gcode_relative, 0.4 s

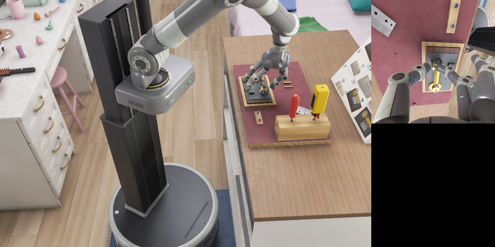R 400 350 107, -10 -6 -99, -84 -53 12, 12, tips 0 -18 176, 30 97 175, 0 18 178, -30 97 175. Base. Camera 776 -868 1066, -41 61 -68, 86 51 -6

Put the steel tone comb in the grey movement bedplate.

G91 G1 X0.1 Y0.1 Z7.1 A0.0 B0.0 C0.0 S19.3
M100 (index) 0.0 18.0 -13.1
M100 (middle) 0.0 -1.1 0.0
M100 (ring) 0.0 16.4 -10.9
